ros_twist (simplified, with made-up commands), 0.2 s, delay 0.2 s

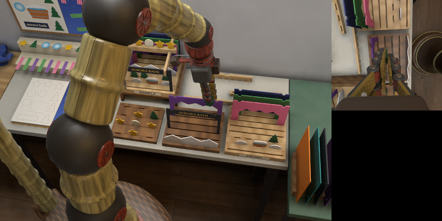R 537 107 199, 10 -10 -99, -84 -55 -3, 2. Base. Camera -62 -368 1172, 39 45 -81, 70 -71 -6

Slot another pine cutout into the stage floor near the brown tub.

twist: {linear: {x: 0.087, y: -0.198, z: -0.106}, angular: {x: 0.05, y: 0.06, z: -0.01}}
gripper: {position: 0.000}
cmd_vel: {linear: {x: 0.000, y: 0.000}, angular: {z: 0.00}}
